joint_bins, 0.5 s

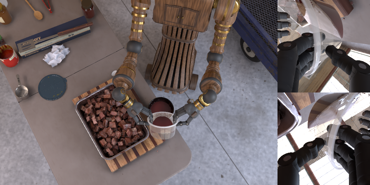R joints 39 -2 69 51 -80 -119, 734 -37 1026, 34 79 -51, -66 59 47, 0, tips 0 -8 143, 23 14 146, 0 7 146, -23 11 146. L joints 23 2 97 39 -73 -86, 697 114 1029, 62 -58 -52, 25 78 -57, 0, tips 0 12 144, 23 -7 146, 0 -5 146, -23 -12 146. Torso joints 815. Camera 1275 69 2868, -35 -10 -93, -25 97 -1

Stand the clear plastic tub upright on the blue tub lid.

149 126 108 114 100 160 0 128 128 128 128 128 128 128 127 128 128 127 127 147 131 114 135 94 161 1 128 128 128 128 128 128 128 128 128 128 128 128 128
